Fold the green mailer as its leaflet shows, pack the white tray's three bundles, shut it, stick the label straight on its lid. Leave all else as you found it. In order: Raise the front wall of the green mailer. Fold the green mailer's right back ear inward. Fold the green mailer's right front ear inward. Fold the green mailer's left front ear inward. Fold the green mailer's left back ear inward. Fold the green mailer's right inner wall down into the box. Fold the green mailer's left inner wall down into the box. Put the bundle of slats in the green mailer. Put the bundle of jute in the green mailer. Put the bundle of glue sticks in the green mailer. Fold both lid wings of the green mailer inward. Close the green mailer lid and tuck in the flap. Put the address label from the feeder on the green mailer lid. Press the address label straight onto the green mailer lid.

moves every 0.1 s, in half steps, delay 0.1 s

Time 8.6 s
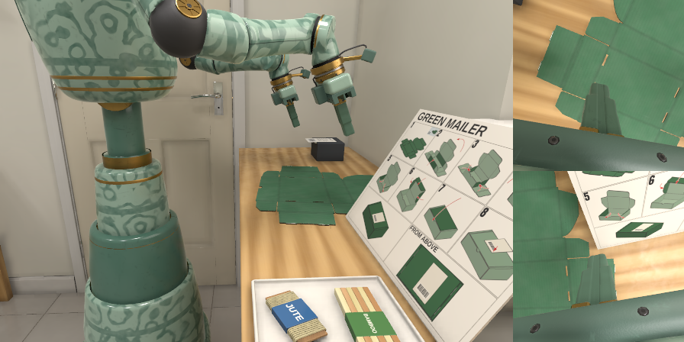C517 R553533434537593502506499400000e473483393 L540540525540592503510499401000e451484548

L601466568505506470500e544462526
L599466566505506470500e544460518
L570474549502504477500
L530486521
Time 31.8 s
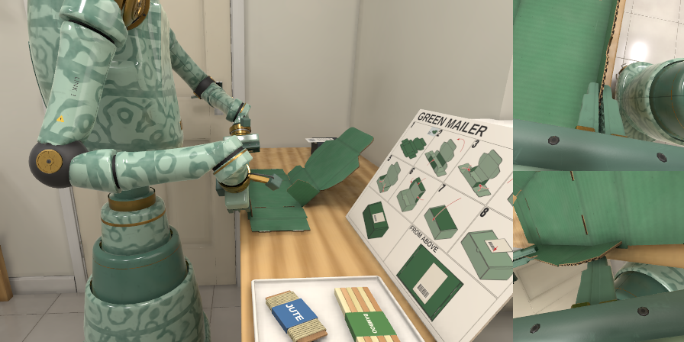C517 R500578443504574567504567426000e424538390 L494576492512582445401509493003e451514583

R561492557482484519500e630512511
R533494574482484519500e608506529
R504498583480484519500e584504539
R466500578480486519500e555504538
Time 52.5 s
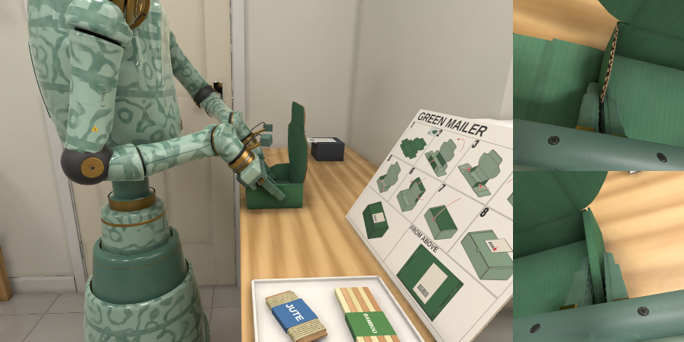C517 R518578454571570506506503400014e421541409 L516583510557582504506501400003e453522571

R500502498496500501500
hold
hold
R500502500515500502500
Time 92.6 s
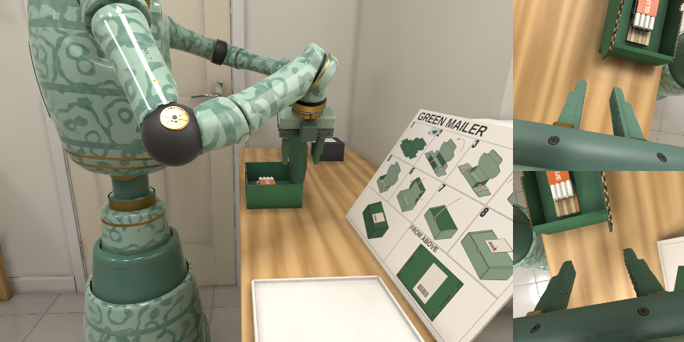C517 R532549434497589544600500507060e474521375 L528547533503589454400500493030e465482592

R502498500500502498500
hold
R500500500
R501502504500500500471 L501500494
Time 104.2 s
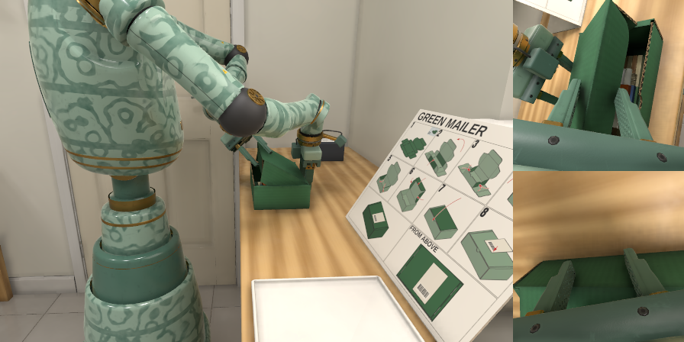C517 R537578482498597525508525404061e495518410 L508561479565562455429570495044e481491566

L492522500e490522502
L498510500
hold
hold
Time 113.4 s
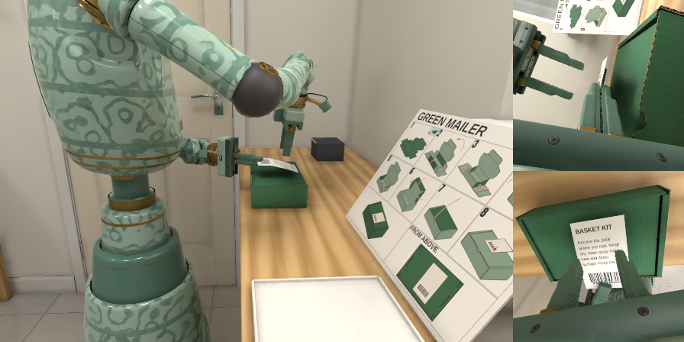C517 R523557477492599509506509401041e502507404 L506563478591506460493600500000e392540530

R519558503479506482500 L498528499500502508500
R508552500 L498518499
R502544500 L498510499
R500536500
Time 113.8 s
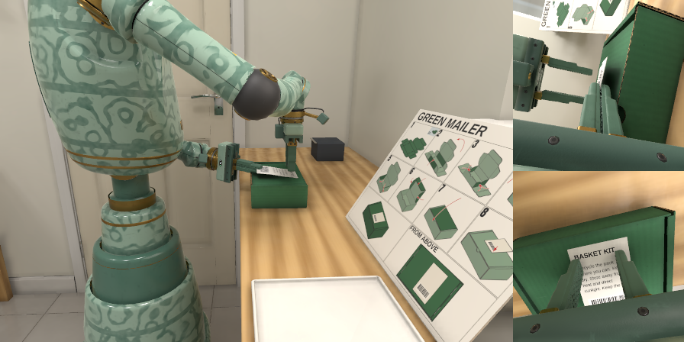C517 R525568478499600500504500400041e501511410 L505567478591509459490599500000e393540531

R500524500 L500500500
hold
hold
R500512498 L490496500500500500513
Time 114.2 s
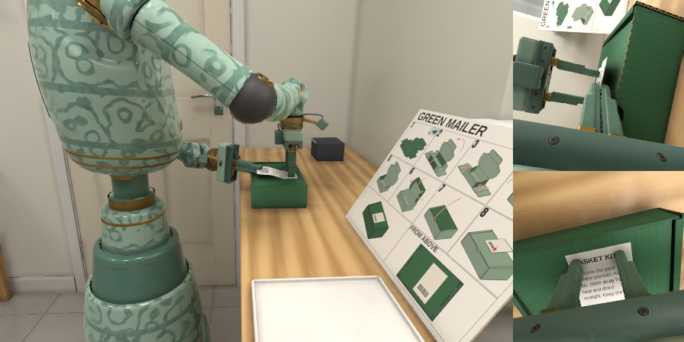C517 R525570478500600500504500400041e500512410 L506567478591509459490599500000e393540530

L478490501
L460486512
L451486528
L452484557
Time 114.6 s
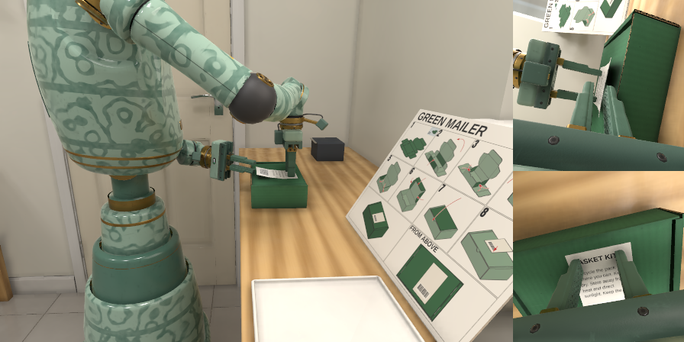C517 R525570478501600500504500400041e500512410 L497564482591510459490599500013e386538533

R500510498 L455480585
R496496499 L463478600
R489484499 L473478606
R466482496 L475478607e479460600
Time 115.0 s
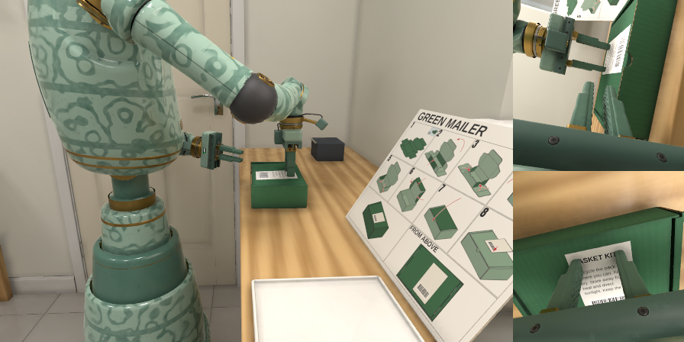C517 R525568478500600500504500400041e500511409 L490561500591510459490599501013e378531551

R443492495 L474480601
R452512497 L481486573
R477526499 L492492541
R494522499 L500496518
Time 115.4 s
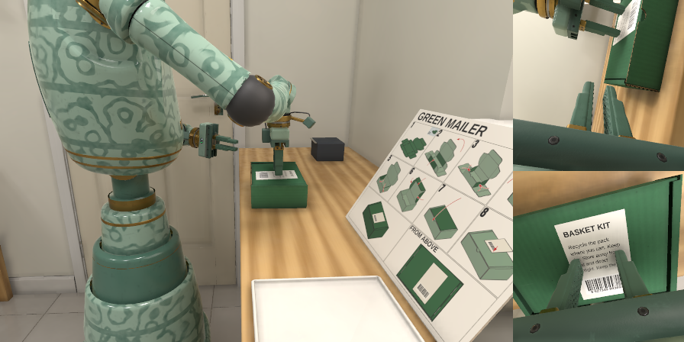C517 R516570477500600500504500400041e498513407 L486557516591509459490599500013e375524566

R498512499
hold
R498506499 L500500500
R491494498
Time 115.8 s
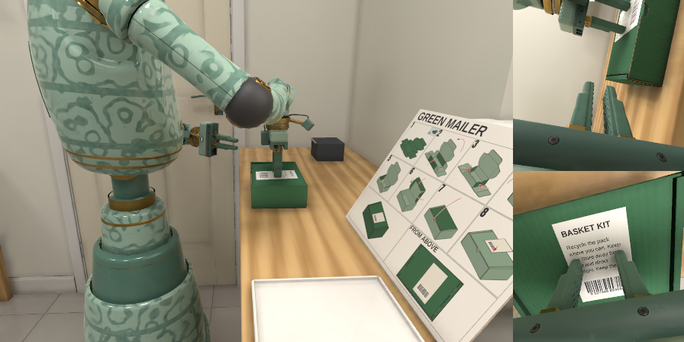C517 R516570477501600500504500400041e498513407 L486557517591509459490600500013e375524566

R479482497e499500494
R460482497
R446498497
R458518498
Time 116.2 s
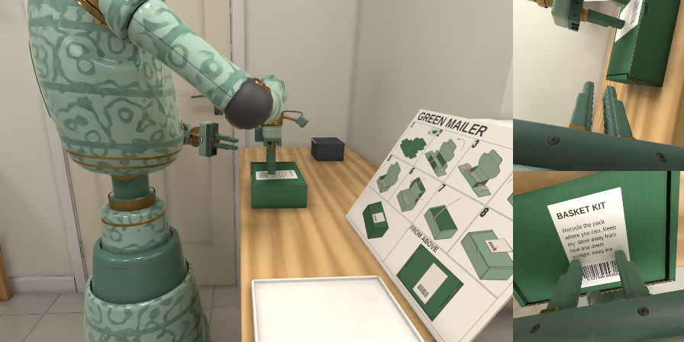C517 R508568477500600500504500400041e497514405 L486557517591509460490600500013e375524566

R483528498
R498520500
R500512500
hold
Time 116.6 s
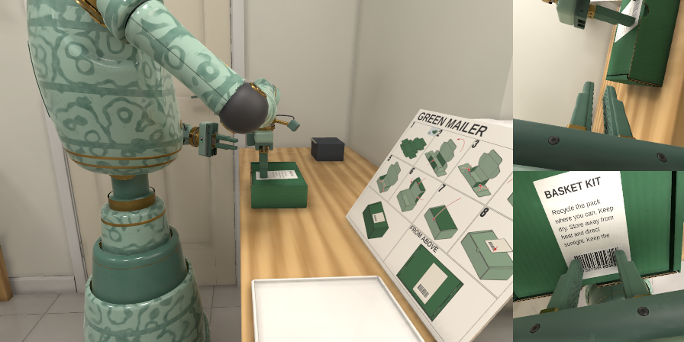C517 R506570477501600500504500400041e496515405 L486557517591509460490600500013e375524566

hold
hold
R507468494503500505500 L502500500500500502537
R516426488508498508500
R528402472517498512500 L500498500
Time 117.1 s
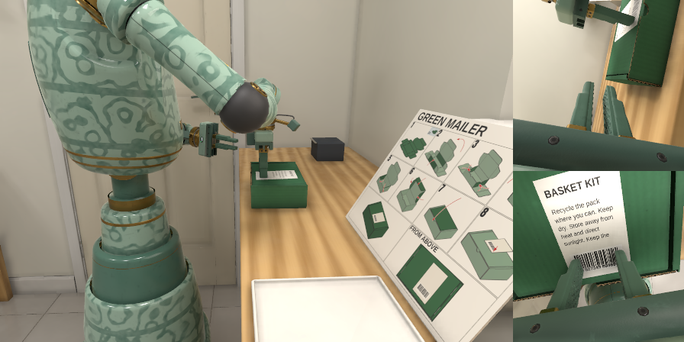C517 R507566476499600501504501400041e499512402 L487557517591510460490599500039e375524566

R533404457525498518500e509460428
R537406450530498523500e499464420
R538414454528496522500e497466431
R526442471518498514500
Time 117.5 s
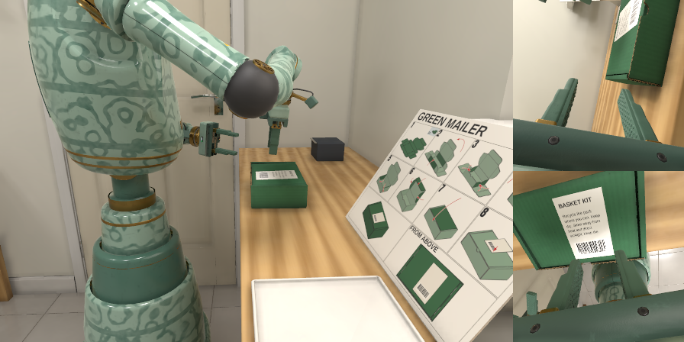C517 R514546467486597519504520402041e499504387 L486557517591510460489599501050e375524566

R510476489
hold
hold
hold
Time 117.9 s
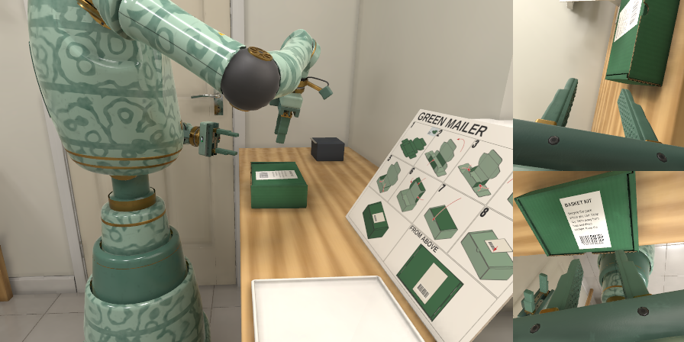C517 R516541465482595524504525403041e499503385 L486557517591510460489599501050e375524566

hold
hold
hold
hold
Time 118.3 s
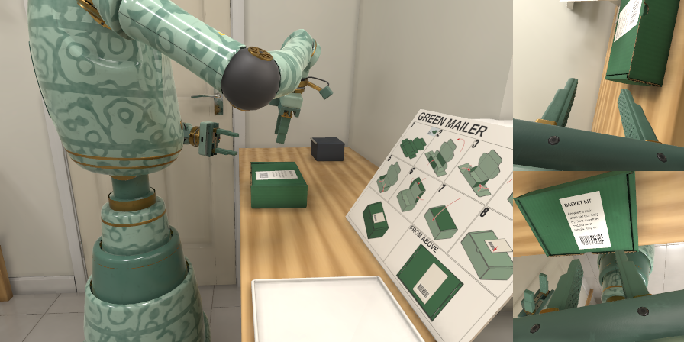C517 R516541465482595524504525403041e499502385 L486557517591510460489599501050e375524566

hold
hold
hold
hold
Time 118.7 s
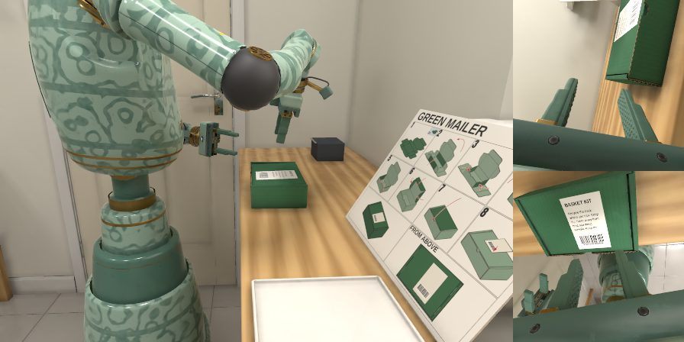C517 R516541465482595524504525403041e499502385 L486557517591510460489599501050e375524566

done
